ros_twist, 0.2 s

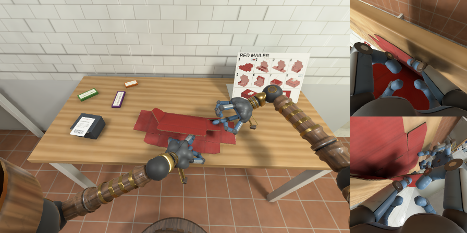R 647 -104 100, -31 80 -52, -27 45 85, 16, tips 0 -1 179, 35 0 132, 0 34 132, -34 0 132. L 526 6 24, 71 -37 -59, -53 27 -81, 23, tips 0 8 182, 34 0 132, 0 -34 132, -35 0 132. Base. Camera 112 11 728, 64 11 -76, 17 -99 0

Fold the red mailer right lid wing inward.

right_twist: {linear: {x: -0.002, y: 0.000, z: 0.001}, angular: {x: 0.00, y: 0.00, z: 0.00}}
right_gripper: {position: 0.018}
right_thumb: {thumb_x: 0.000, thumb_y: 0.000, thumb_z: 0.000}
right_index: {index_x: 0.000, index_y: 0.000, index_z: 0.000}
right_middle: {middle_x: 0.000, middle_y: 0.000, middle_z: 0.000}
right_ring: {ring_x: 0.000, ring_y: 0.000, ring_z: 0.000}
left_twist: {linear: {x: -0.057, y: 0.133, z: -0.002}, angular: {x: -0.02, y: -0.04, z: -0.11}}
left_gripper: {position: 0.043}
left_thumb: {thumb_x: 0.000, thumb_y: -0.009, thumb_z: -0.001}
left_index: {index_x: 0.000, index_y: 0.000, index_z: 0.000}
left_middle: {middle_x: 0.000, middle_y: 0.000, middle_z: 0.000}
left_ring: {ring_x: 0.000, ring_y: 0.000, ring_z: 0.000}
cmd_vel: {linear: {x: 0.000, y: 0.000}, angular: {z: 0.00}}
